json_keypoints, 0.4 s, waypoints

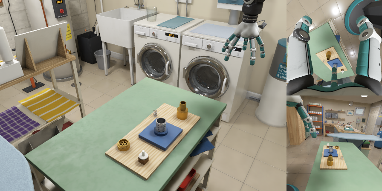R 405 -288 317, 0 0 -100, 0 100 0, 158, tips 0 -90 147, 85 -28 147, 53 73 147, -53 73 147, -85 -28 147. Base. Camera 335 794 730, 40 -74 -54, -88 -47 -2
{"arm": {"points": [405.0, -287.7, 436.9, 404.9, -376.7, 316.9, 404.9, -198.6, 316.9], "thumb": [0.0, -89.8, 146.7], "index": [85.5, -27.9, 146.7], "middle": [52.8, 72.7, 146.7], "ring": [-52.8, 72.7, 146.7], "little": [-85.5, -27.9, 146.7]}, "base": [0.0, 0.0, 0.000]}

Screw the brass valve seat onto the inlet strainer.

{"arm": {"points": [401.3, -288.8, 438.1, 401.5, -377.7, 318.0, 401.5, -199.6, 318.2]}, "base": [9.9, 2.7, 0.000]}
